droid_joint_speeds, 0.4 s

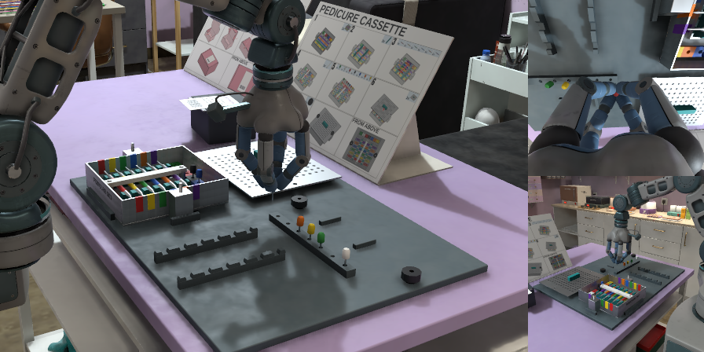R joints 66 -70 23 95 -5 58 -37, 545 -103 88, 6 5 -100, 70 71 8, 5, tips 0 -12 157, 12 0 157, 0 12 158, -12 0 157. Torso joints 552. Base. Camera -19 -1006 544, 48 79 -39, 86 -51 2

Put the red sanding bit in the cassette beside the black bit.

[-0.32, -0.25, -0.23, 0.11, 0.12, 0.17, 0.46, 1.00, 0.000, 0.000, 0.000, 0.000, 0.000, 0.000, 0.000, 0.000, 0.000, 0.000, 0.000, 0.000, 0.000, 0.000, 0.000, 0.000]
